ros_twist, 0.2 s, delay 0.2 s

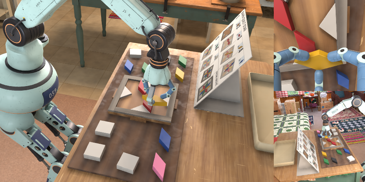R 538 -126 71, 1 -1 -100, 78 -63 1, 40, tips 0 -30 133, 23 12 132, -25 13 133. Base. Camera 639 -948 750, -16 77 -62, 97 23 4

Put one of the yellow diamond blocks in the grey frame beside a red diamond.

twist: {linear: {x: 0.006, y: 0.027, z: -0.018}, angular: {x: 0.00, y: -0.01, z: -0.18}}
gripper: {position: 0.026}
thumb: {thumb_x: 0.000, thumb_y: 0.000, thumb_z: 0.000}
index: {index_x: 0.000, index_y: 0.000, index_z: 0.000}
middle: {middle_x: 0.000, middle_y: 0.000, middle_z: 0.000}
cmd_vel: {linear: {x: 0.000, y: 0.000}, angular: {z: 0.00}}
